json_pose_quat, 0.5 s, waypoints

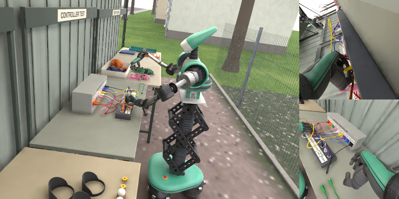R 486 -416 1035, -15 25 -96, 87 49 -1, 14, tips 17 26 106, 17 68 108, 7 43 74, -10 40 66, -21 39 59. L 522 82 888, 95 7 -29, -10 99 -10, 2, tips 16 -34 106, 18 -58 108, 7 -45 63, -10 -44 56, -22 -42 50. Base. Camera 331 1860 1646, -1 -93 -36, -99 -4 13
{"right": {"position": [0.486, -0.416, 1.035], "rotation": [0.130, -0.499, -0.854, -0.073], "gripper": 0.014, "thumb": [0.017, 0.026, 0.106], "index": [0.017, 0.068, 0.108], "middle": [0.007, 0.043, 0.074], "ring": [-0.010, 0.040, 0.066], "little": [-0.021, 0.039, 0.059]}, "left": {"position": [0.522, 0.082, 0.888], "rotation": [0.595, -0.068, 0.801, -0.009], "gripper": 0.002, "thumb": [0.016, -0.034, 0.106], "index": [0.018, -0.058, 0.108], "middle": [0.007, -0.045, 0.063], "ring": [-0.010, -0.044, 0.056], "little": [-0.022, -0.042, 0.050]}, "base": [0.000, 0.000, 0.000]}

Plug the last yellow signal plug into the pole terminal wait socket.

{"right": {"position": [0.487, -0.415, 1.035], "rotation": [0.131, -0.499, -0.854, -0.072], "ring": [-0.010, 0.040, 0.065]}, "left": {"position": [0.521, 0.088, 0.868], "rotation": [0.595, -0.069, 0.801, -0.008], "gripper": 0.000, "thumb": [0.021, -0.058, 0.090], "index": [0.024, -0.034, 0.091], "middle": [0.007, -0.045, 0.062], "little": [-0.022, -0.042, 0.051]}, "base": [0.000, 0.000, 0.001]}
